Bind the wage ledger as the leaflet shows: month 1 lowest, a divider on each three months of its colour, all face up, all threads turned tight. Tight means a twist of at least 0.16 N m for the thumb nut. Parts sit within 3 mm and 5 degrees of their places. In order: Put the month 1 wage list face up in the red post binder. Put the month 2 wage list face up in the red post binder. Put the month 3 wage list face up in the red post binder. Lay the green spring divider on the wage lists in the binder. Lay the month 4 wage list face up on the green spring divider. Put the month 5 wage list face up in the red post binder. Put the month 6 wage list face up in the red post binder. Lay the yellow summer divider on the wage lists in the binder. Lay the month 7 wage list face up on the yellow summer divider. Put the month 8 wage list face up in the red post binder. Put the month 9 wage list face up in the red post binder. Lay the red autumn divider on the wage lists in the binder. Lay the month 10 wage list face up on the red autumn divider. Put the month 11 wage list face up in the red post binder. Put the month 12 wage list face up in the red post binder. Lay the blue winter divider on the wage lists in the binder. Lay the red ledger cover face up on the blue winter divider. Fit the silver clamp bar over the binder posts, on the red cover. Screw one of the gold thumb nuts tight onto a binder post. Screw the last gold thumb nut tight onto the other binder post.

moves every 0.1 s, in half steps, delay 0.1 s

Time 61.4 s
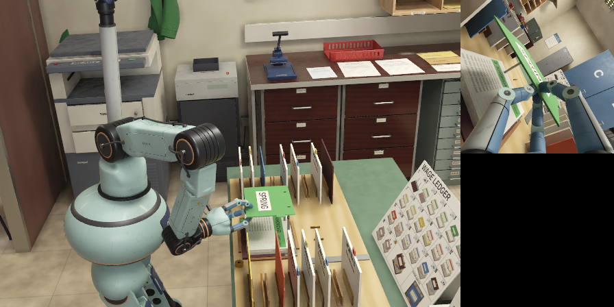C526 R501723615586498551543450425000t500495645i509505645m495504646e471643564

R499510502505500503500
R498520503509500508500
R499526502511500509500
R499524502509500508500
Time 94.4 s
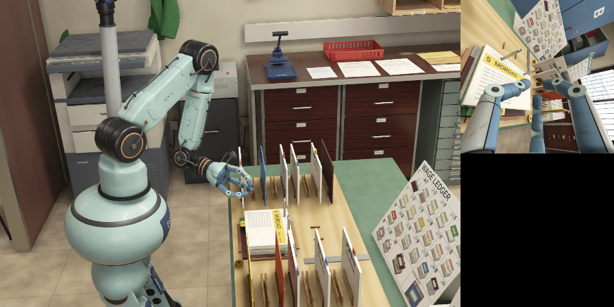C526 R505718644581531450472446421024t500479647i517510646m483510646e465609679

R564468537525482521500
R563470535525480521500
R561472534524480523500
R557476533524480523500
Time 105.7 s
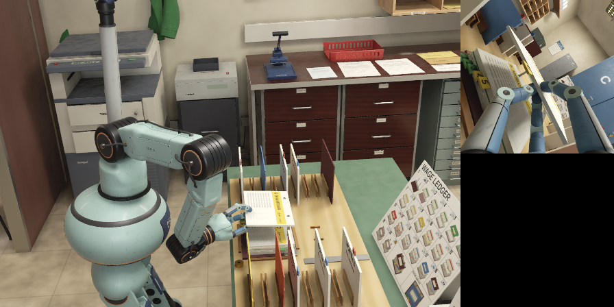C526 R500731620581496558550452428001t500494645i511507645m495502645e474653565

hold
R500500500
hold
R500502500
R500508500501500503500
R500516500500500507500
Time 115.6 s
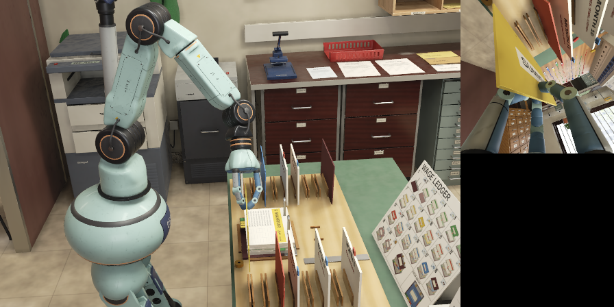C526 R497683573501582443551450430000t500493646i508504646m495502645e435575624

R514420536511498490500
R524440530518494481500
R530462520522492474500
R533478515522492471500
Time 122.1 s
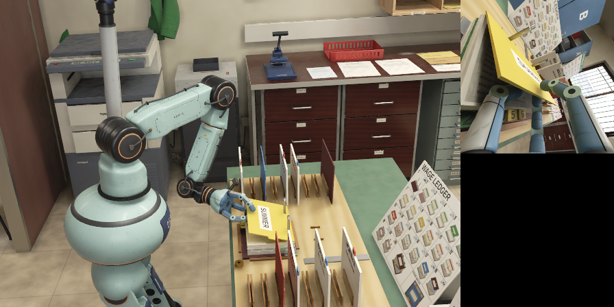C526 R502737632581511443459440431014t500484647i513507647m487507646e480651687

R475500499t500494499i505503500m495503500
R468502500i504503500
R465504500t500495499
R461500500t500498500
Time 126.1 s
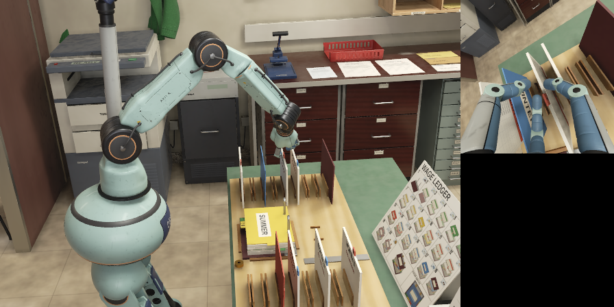C526 R535714703499577564550556434025t500479646i518510647m482510646e477604647

hold
R499514502
R498528503
R499534502t500504498i493496497m506497497
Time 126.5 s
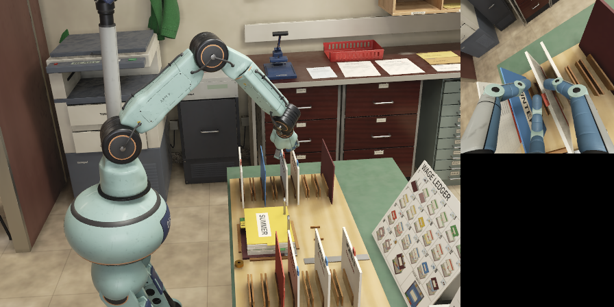C526 R535717703499577564550556434025t500479646i518510647m482510646e478606647

R500532500t500502500i498499500m502499500
R500530500t500506498i492495496m508496497
R500524500t500511495i486492492m514492492
R500514500t500501500i498499500m502499500
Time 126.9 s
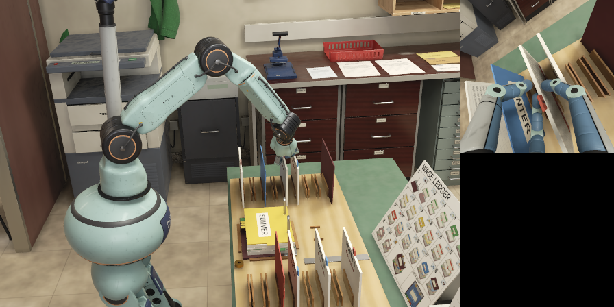C526 R535724703499577564550556434010t500486644i511506644m489506644e481610648

Rt500496502i506504503m494504503
Rt500493504i507505504m492507505
Rt500500502i504503502m495505503
Rt500503501m498501501
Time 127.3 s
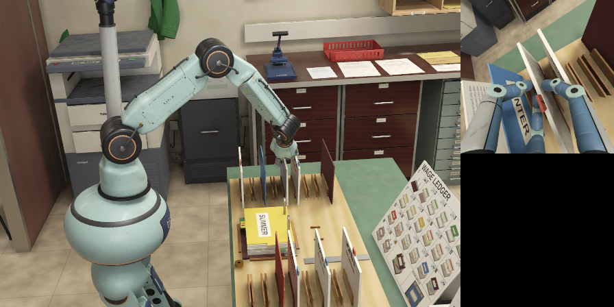C526 R535724703499577564550556434020t500482647i516509646m484510647e481610648

Rt500506500
Rt500506500m500499500
Rt500506500
Rt500506500m501500500
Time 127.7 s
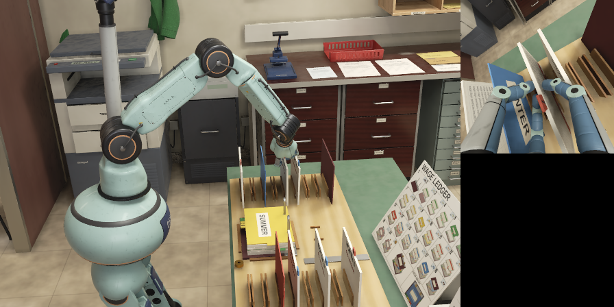C526 R535724703500577564550556434015t500489647i515509646m484509647e481610648

Rt500506500
Ri499500500m501500500
Rt500508495i489494495m512493494
Rt500513492i482490490m519489490
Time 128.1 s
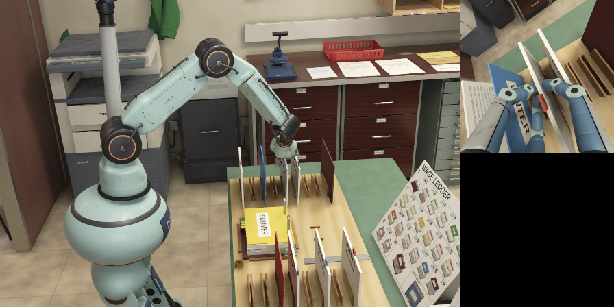C526 R535724703500577564550556434009t500495647i514508646m486508646e481610648

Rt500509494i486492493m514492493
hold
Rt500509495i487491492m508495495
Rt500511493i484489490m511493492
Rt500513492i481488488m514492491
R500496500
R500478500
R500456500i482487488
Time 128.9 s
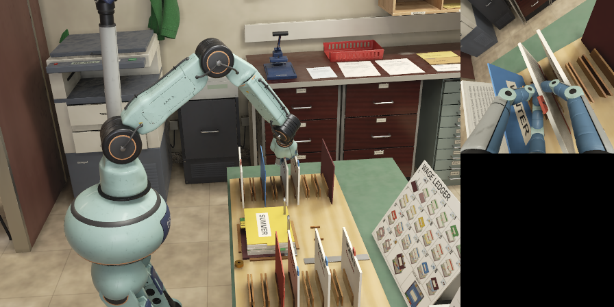C526 R535723703499577564550556434001t500496645i512508645m493505643e480609648

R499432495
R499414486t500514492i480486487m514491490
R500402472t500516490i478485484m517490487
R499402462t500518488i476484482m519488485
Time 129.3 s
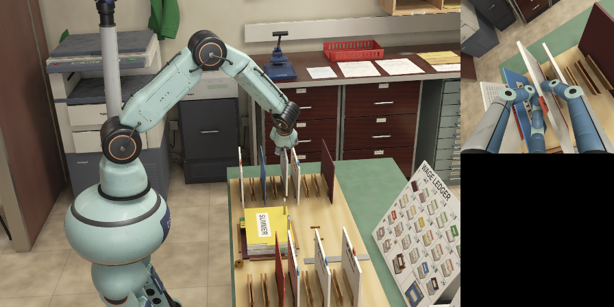C526 R535707701500577564550556434001t500496645i512508646m493504643e473599644

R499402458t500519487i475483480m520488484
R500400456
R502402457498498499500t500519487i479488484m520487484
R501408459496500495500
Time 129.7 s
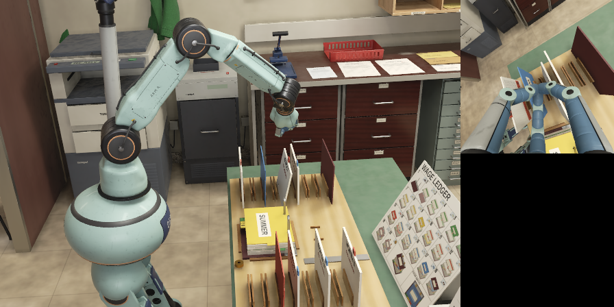C526 R535683691500577564551555434000t500497645i507504643m494505643e463589638

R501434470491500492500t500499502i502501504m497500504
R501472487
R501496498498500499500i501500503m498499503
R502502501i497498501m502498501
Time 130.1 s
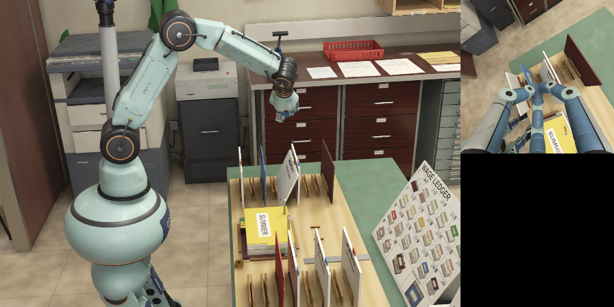C526 R535675687503579561553550431001t500494647i509505647m491505646e457585637

Ri495497500m504497500
R500500500t500498499i499500499m501500500
R506508494500500504500t500489498i509506499m490506499
R515520483501500510500t500489498i510506499m490506499
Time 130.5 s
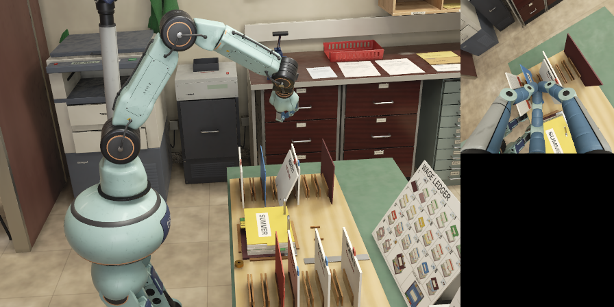C526 R536675686502579561552551431003t500491647i509505647m491505647e458586637

R525538473502500517500t500489500
R534550462501500522500
R539562453503500527500
R540568451504500528500
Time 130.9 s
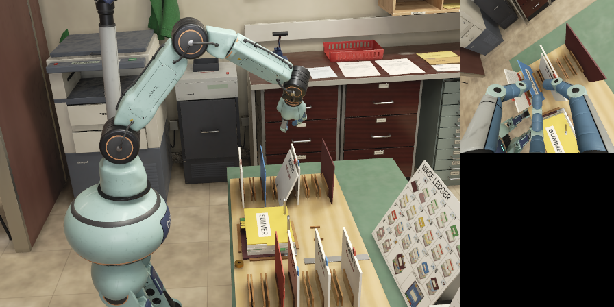C526 R541684680492578562545558432023t500481647i517510647m483510646e472596634

R538574450504500528500t500499500
R534574450503500527500
R525580457503500527500
R513586466503500523500
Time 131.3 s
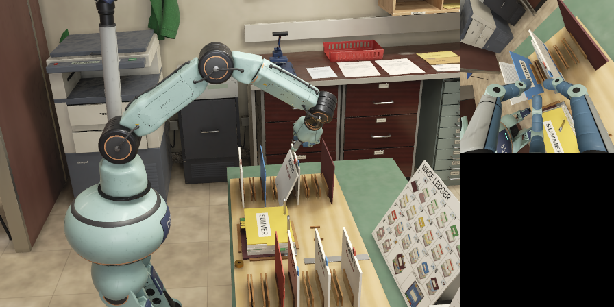C526 R549699669475573564531568434025t500480647i518510647m483510646e488617629

R499584481503500515500
R488574497502500508500
R483558506
R484540507
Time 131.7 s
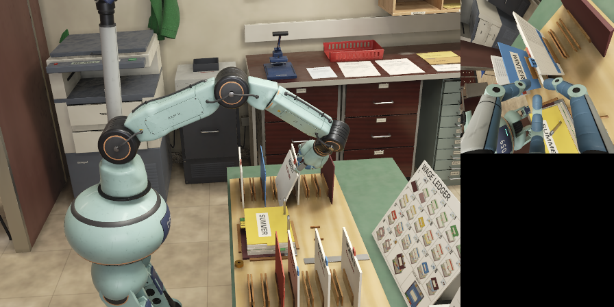C526 R548716666467569565524572435025t500479647i518510647m483510646e494629628

R490520506
R496508502
hold
hold
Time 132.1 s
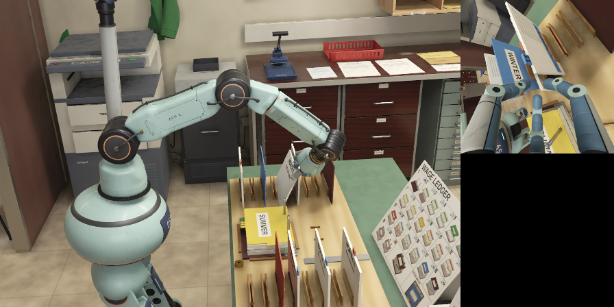C526 R546720667468569565524572435025t500479647i518510647m483510646e494629628

R497508505499500502500
R492518509
R489524510
R491524508
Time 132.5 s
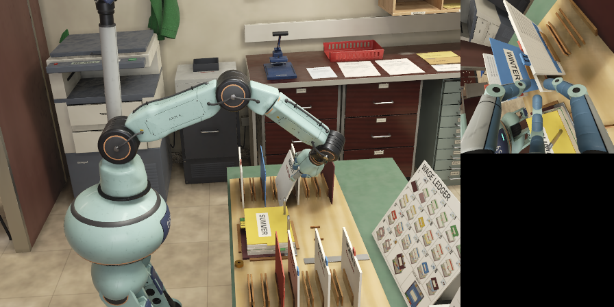C526 R545723668467569565523572435025t500479647i518510647m483510646e494630629

R488522505
R486518504499502497500
R483506502500502488500
R476496502500500479500
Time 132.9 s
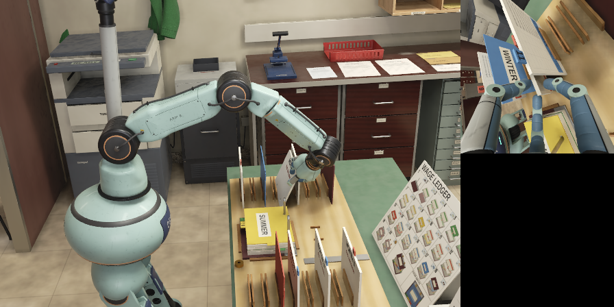C526 R542727670470570565525571435025t500479647i518510647m483510646e493628629

R471492502498500476500
R468492502499500474500
R469492505501500475500
R468494507501500475500
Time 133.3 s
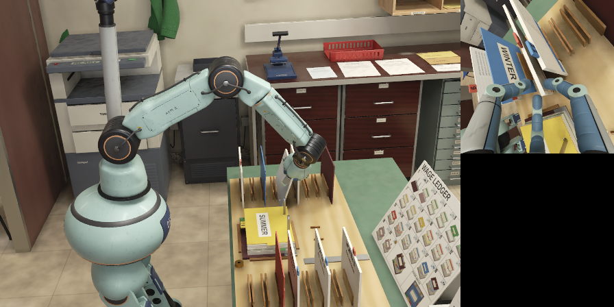C526 R535726670484574565538565435025t500479647i518510647m483510646e487615630

R471496511498500476500
R472498516499500478500
R475498523498500483500
R481500528499500486500
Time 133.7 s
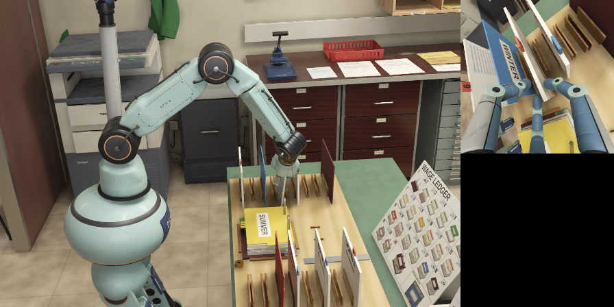C526 R530725673496576565548559434025t500479647i518510647m483510646e481607632

R491500536
R496500542
R499500546
R499500546501500498500
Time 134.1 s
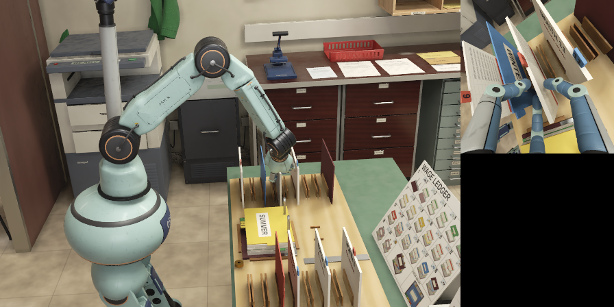C526 R528725683500576565550556434025t500479647i518510647m483510646e480606637

R499500546
R500498544
R501498542
R500500535
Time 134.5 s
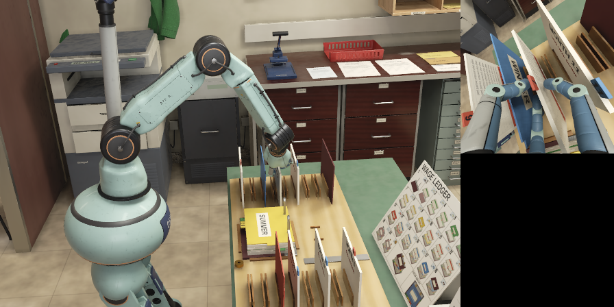C526 R528725691500576565551556434025t500479647i518510647m483510646e479606642

R500500521
R499500506
hold
hold
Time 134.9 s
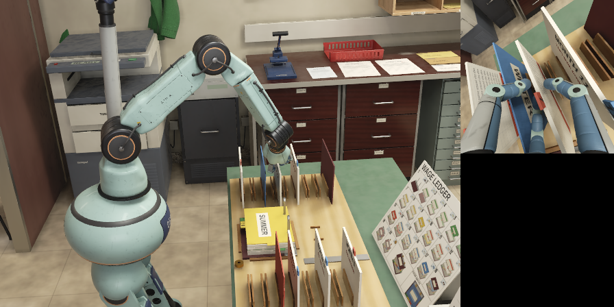C526 R528725695500576565551556434025t500479647i518510647m483510646e479606644

R503502499t500501500i498499500
R504504500t500505498i493496497m506497498
Rt500505500i495497500m504498500
Rt500505500i496498500
Rt500503501i498499501m502498501
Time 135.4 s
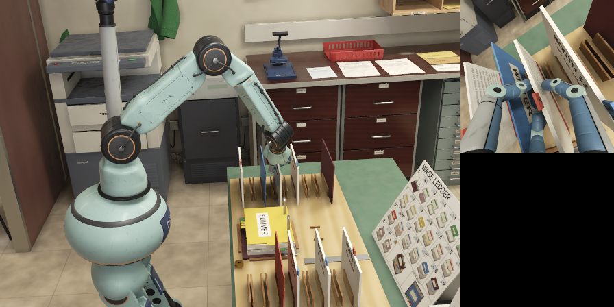C526 R529726695500576565551556435015t500484646i513508646m486508646e480607644

Rt500505500i496498500m503498500
Rt500505500i496498500m504498500
Rt500505500i496497500m504498500
Rt500506500i500500499m504498500
Rt500504499i500500499m499500500
